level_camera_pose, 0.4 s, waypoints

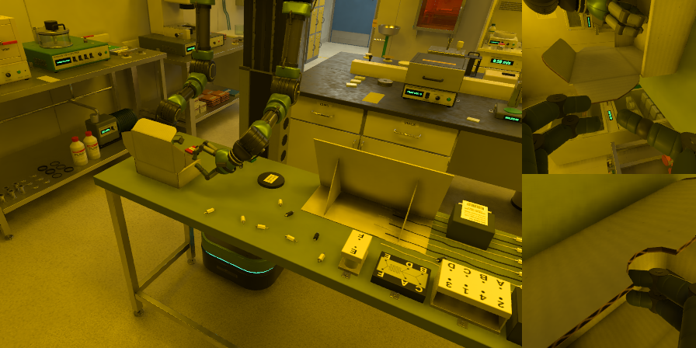R -347 745 1229, 17 84 -52, 65 -49 -58, 30, tips 0 -23 127, 12 24 131, -12 24 130. L -210 617 1080, -96 17 24, 12 97 -21, 20, tips 0 16 129, 12 -26 130, -12 -15 131. Base. Camera 1608, 2 52 85, 100 -4 0
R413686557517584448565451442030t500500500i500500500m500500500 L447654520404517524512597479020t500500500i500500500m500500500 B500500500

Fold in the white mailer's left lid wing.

R414690559519584448564450442056t500474508i500499499m500499500 L443663514418533547525594478008t500496499i500508499m500504499
